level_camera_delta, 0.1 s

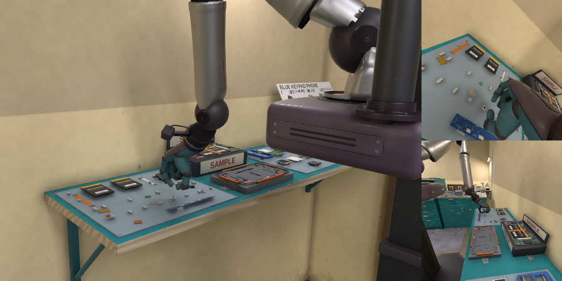R -81 325 911, 0 100 0, -67 0 74, 8, tips 17 30 106, 18 63 108, 6 43 74, -10 40 66, -22 40 59. Base. Camera 355, 1 21 98, 100 -3 0

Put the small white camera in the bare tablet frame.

R496501498500500500499t500501500i500500500m500500500r500500500l500500500 B500500500
